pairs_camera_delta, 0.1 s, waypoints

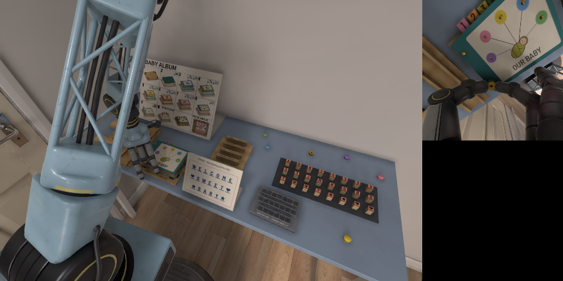R -277 64 902, 6 71 70, 38 64 -67, 11, tips 0 -20 157, 30 95 176, 0 14 160, -30 95 176. Base. Camera 1540, -4 -68 -73

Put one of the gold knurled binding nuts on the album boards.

position x=+0 y=+1 z=+2 rotation rx=+0.2 ry=+2.7 rz=+2.9 grip=-11 thumb thumb_x=+0 thumb_y=+15 thumb_z=-8 index index_x=+0 index_y=+1 index_z=+0 middle middle_x=+0 middle_y=-23 middle_z=-14 ring ring_x=+0 ring_y=+0 ring_z=+0 | base forward=-1 left=+0 turn_left=+0.0
